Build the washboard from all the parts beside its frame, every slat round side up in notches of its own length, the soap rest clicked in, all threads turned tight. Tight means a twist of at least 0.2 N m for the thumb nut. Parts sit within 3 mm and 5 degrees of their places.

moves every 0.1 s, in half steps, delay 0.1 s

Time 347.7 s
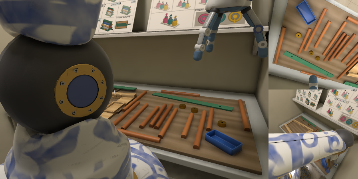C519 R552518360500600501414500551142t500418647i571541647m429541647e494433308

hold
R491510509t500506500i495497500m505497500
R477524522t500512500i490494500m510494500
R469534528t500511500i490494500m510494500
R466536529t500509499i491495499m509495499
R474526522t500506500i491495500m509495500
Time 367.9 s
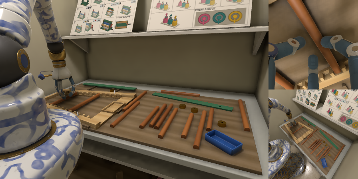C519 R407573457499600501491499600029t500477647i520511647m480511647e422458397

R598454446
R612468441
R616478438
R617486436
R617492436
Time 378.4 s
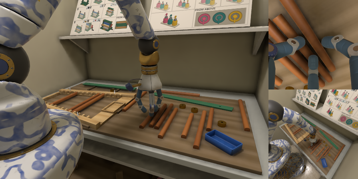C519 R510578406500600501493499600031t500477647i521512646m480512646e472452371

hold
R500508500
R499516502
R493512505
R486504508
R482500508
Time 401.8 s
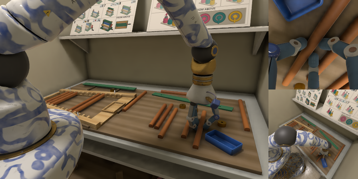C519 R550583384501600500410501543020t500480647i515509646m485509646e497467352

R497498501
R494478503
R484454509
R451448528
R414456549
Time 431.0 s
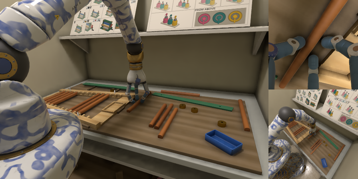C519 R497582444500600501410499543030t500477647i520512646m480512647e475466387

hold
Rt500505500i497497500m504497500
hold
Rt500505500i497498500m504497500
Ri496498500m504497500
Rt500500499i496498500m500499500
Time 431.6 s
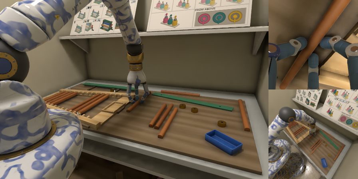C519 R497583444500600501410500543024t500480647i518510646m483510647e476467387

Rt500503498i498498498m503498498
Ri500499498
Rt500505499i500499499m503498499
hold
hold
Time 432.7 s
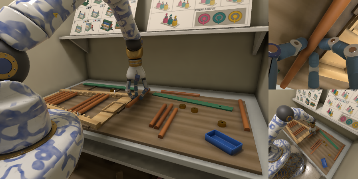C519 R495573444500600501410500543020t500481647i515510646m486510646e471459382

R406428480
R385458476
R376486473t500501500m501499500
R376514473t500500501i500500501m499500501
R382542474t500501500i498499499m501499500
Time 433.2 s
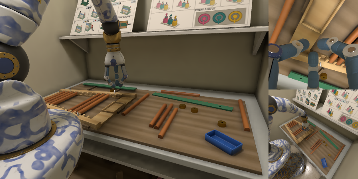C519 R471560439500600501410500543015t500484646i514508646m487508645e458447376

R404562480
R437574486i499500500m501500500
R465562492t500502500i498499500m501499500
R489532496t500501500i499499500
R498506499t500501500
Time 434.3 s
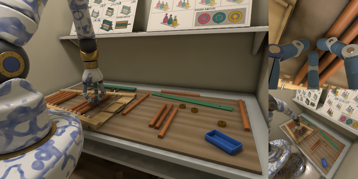C519 R450576434500600501410499543014t500484647i514508646m487507647e451450383

R613490509500572500500t500492500i507504500m492504500
R623500513500580500500
R628506513500586500500
R628510513500584500500
R617516511501576498500
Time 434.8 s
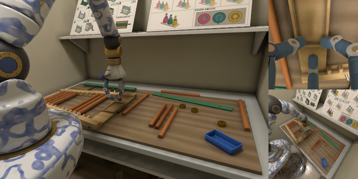C519 R477575437499600500453499588029t500477647i520511646m480511646e460453384

R597520510501562498500
R556512506501536498500
R520504502501514498500
hold
hold
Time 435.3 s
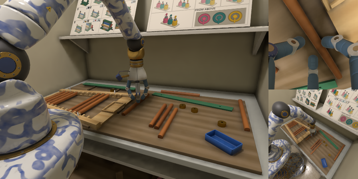C519 R497578439499600501498499600031t500476647i521512647m479511647e467460387

R499510497
R499520497499498497500
R499524497
R498522499500500500500
R500514500
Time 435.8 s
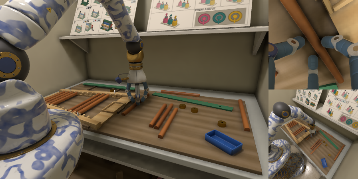C519 R497581439501600500497500600031t500476647i521512647m479511647e467462389

hold
Rt500503500i498499500m502499500
Rt500505500i496498500m504498500
hold
Rt500505500i496498500m504498500
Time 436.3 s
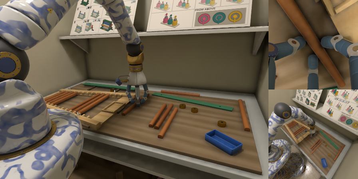C519 R497583439500600501497499600026t500479647i519511646m482510647e468463389

Rt500505500i496498500m504498500
Rt500503499i497498499m503499499
hold
hold
Rt500501500i498500500m501500500
Rt500500501i500500501m500500501
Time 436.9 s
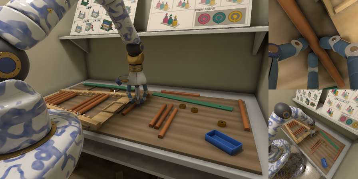C519 R497583439500600501497499600021t500482647i518510647m484509647e468463389

Rt500499501i501501501m499501501
Rt500498500i502501500m498501500
R500504500t500497500i503502500m497502500
Rt500496500i503502500m497502500
Rt500493500i505503500m495503500
Rt500493501i506504501m495504501
Rt500494501m495504501
Rt500495501i505503501
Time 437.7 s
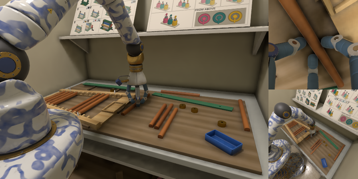C519 R497583439500600501497499600031t500477646i522512646m480511646e468463389

R500492500t500496501m496502500
R500472500t500499500i500501500m499501500
R500464500t500504499i496498499m504498499
R498478499m505497499
Rt500502500i497498500m502499500
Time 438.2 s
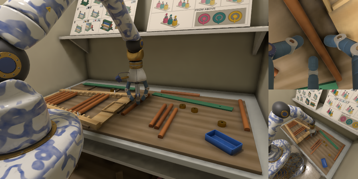C519 R497578439501600501497499600033t500476646i522513646m479512646e467460387

Rt500502499i498499499m502499499
Rt500499501i499500501m499501501
R500506500t500499500
R502516501500504500500i500500501
R502522501
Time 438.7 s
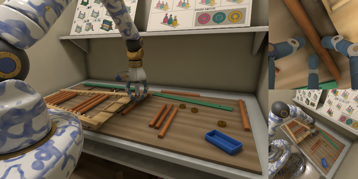C519 R497579439500600501497499600031t500477647i520512647m480512647e467460387

R502524501
R500520500
R500510500
hold
hold
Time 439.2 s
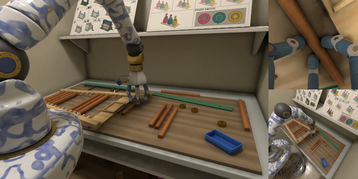C519 R498583439500600501499499600031t500476646i520512647m480512647e468463389

Rt500504500i496498500m505497500
hold
Rt500504500i496498500
Rt500504500i496497500m504498500
Rt500504500i499500500
Rt500501500i497498499m503498499
Rt500501499m503498498
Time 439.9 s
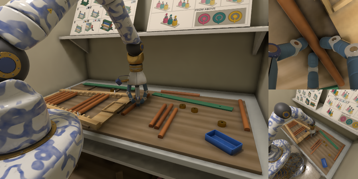C519 R497583439500600501499499600021t500482647i518510647m484509647e468463389

Rt500500499i496498498
Rm502500499
Ri497498499
hold
Rm502501500
Ri497497499
R501490498
R501466498
R489436499i497498499m502500499
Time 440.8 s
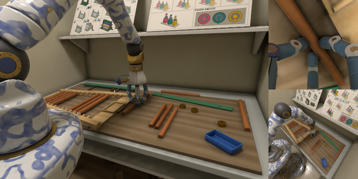C519 R498580439500600501499499600021t500481646i518510647m485508646e467461388

R469410499
R442408498500498500500
R414426494499494502500
R393454492497494501500
R381484492497494501500
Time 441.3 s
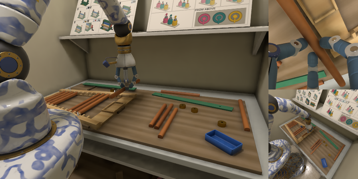C519 R483561438500600501496499600020t500481646i518510647m486507646e458450380

R381516492500494500500
R390544492500494500500
R412562495499494502500
R443572496
R471560498
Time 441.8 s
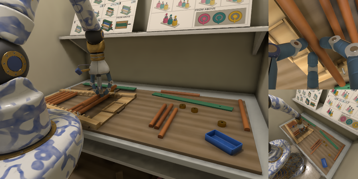C519 R456570436501600500491500600020t500481646i518510647m486507646e446447381

R489530499
hold
hold
hold
R500506500500502500500
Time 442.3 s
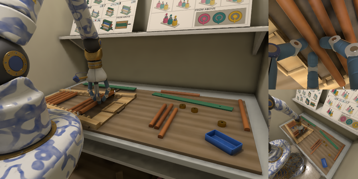C519 R454576435500600500491500600020t500481646i518510647m486507646e445450386

R500514500502504501500
R500518500
R500516500
R502508501t500499500i498499499m500501500
Rt500497500i500501499m497503500
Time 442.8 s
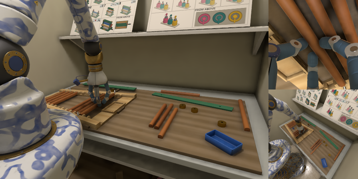C519 R454580436500600501493499600020t500481646i517509646m486507646e446452388

Rt500496501i502502501m495504501
Ri502503501m495504501
hold
Rt500499500i503503501
R500496500i503504501
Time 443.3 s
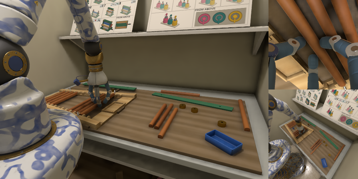C519 R454580436500600501493499600027t500477647i518509646m481511647e446452388

R500492500
R500492500
hold
Ri500499500
Ri499499500
R504496497
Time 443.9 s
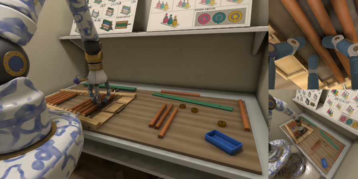C519 R454578436500600501493499600030t500477647i521512647m480511647e446451387

R520472488i499499500
R543448476
R574450456
R601466441
R615482435
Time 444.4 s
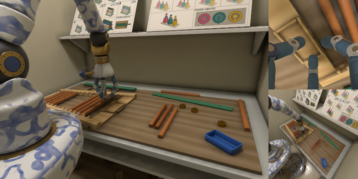C519 R465570429500600502493498600030t500477647i520512647m480511647e449446379

R620490431498498499500
R617496432
R618502430498500499500
R619508433
R619512433
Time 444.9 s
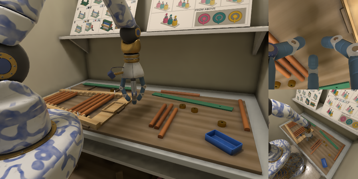C519 R497568411500600501492499600030t500477647i520512647m480511647e462445369

R617520432
R612526433
R596536445
R573542458
R540530476
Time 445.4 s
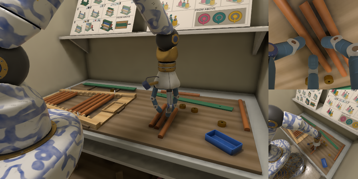C519 R527576394500600501492499600030t500477647i520512647m480511647e482455363

hold
hold
hold
hold
hold
R500508500
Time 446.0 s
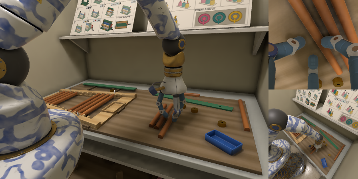C519 R529578393500600501492499600030t500477647i520512647m480511647e483456363

R503514499
R509512496
R515504493
R516500491
R514500492
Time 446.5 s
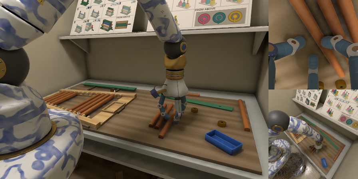C519 R531580392500600501492499600030t500477647i520512647m480511647e485457363

R501504498
R490510506
R489514508
R495514502
R498510499
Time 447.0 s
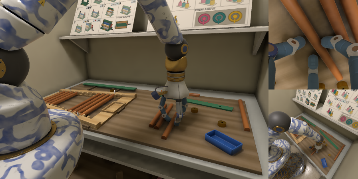C519 R531582393500600501492499600030t500477647i520512647m480511647e486459364

hold
Rt500503500i497498500m503498500
Rt500505500i496497500m505498500
Rt500505500
Rt500505500i495497500m505497500
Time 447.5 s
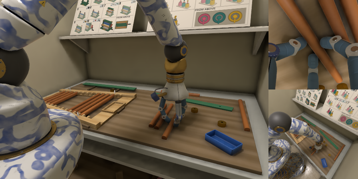C519 R531583393500600501492499600024t500480647i518510647m483510647e486459363

Rt500502499i496498498m503498498
hold
Ri497498498m502500499
Rm501501500
Rm501502500
hold
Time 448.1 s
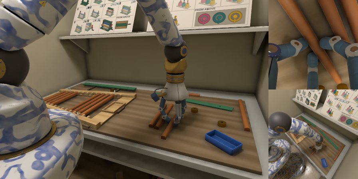C519 R531583393500600501492499600021t500482646i517510646m484508646e486459363

hold
R494474503
R480450512
R441444534
R402454554
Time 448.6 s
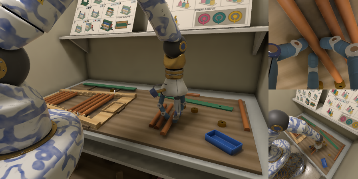C519 R529578393500600501492499600021t500482646i517510646m485509646e483455363

R381468567
R378478568m502499500
R376486569
R376490569
R376494569m501500499
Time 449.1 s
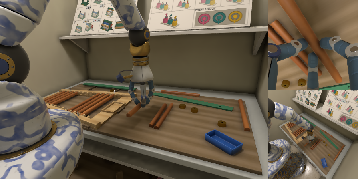C519 R496570411501600501492499600021t500482646i518510646m485508646e461445370

R376496569
R376498569m501501499
R378500568
R378504568
R376508569
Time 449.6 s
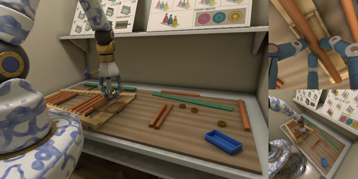C519 R466569427501600500492500600021t500482646i518510646m485508646e450445377

R377512567
R380516565
R396526557
R419532544
R453524527
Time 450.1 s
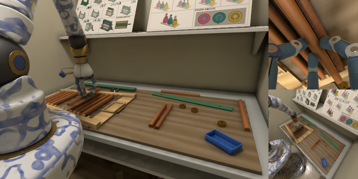C519 R434573444500600500492500600021t500482646i518510646m485508646e436451389

Rm502501500
R500500500
hold
R500500500502500501500m501500500
R502506501502498501500
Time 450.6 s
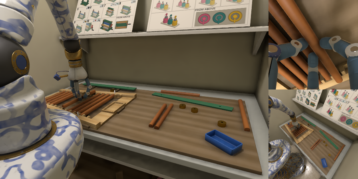C519 R428576447500600501492499600021t500482646i518510646m485508646e433454393

R502514501
R500518500
R500516500i498499499m501500499
R500510500i499500500m501500500
Rt500499500i501500500m499500500
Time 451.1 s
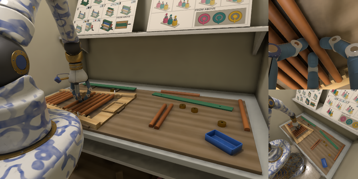C519 R428580448499600501491499600020t500483646i518510646m485508646e433456395

Rt500498501i501501500m498501501
Rt500497501i502501500m497501501
Rt500496501i502501500m496502501
Rt500495501
Rt500495501i500500499m495503501
R501502498t500494501i499500500m494503501
Rt500494501
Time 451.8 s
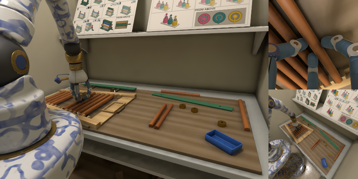C519 R428580448499600501491499600023t500481645i520511646m484508645e433456395

Rt500494502m494503502
R503496499t500494502m494503502
R503492499t500494502
R504492497m495503502
hold
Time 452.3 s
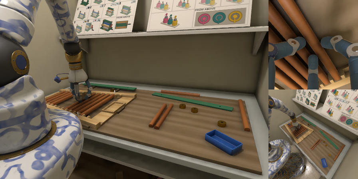C519 R428579448499600501491499600029t500477646i519512647m480512646e433455394

Rm498500501
hold
R506496497
R527474488m499499501
R555450475i501500500m499498500
R590450460t500501500m500499500
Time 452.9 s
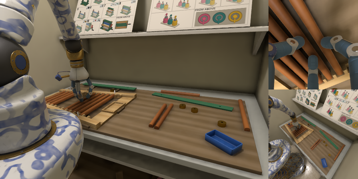C519 R432575446500600501491499600032t500475647i519512647m478512647e434453392

R614466450m501500499
R628480445
R632488442
R632494442m501501500
R632498442
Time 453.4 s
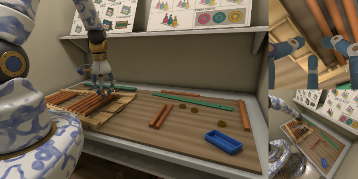C519 R463568433499600502491498600031t500476647i520512647m479511647e448446380

R631502444
R632506442
R630510441
R629514443498502499500
R628518445
